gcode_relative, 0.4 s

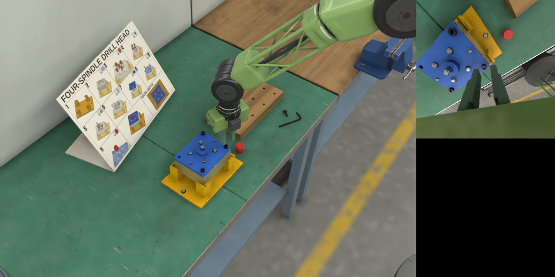R 916 163 132, 0 0 -100, -59 -81 0, 21. Base. Camera 586 1025 1202, 27 -60 -75, -91 -42 0

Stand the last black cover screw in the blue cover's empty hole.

G91 G1 X-13.1 Y-46.1 Z2.3 A1.8 B0.4 C24.3 S21.1
